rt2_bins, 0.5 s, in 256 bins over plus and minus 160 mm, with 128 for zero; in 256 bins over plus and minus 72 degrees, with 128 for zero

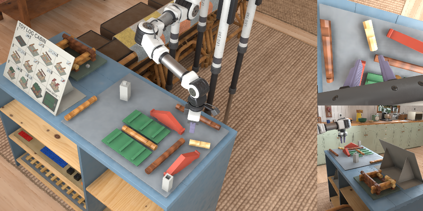R 663 413 116, -2 -1 -100, 87 50 -3, 38. Base. Camera 1653 1036 1360, -55 -46 -70, -67 74 5

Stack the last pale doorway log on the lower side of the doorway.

0 128 142 124 128 128 128 168 128 128 128
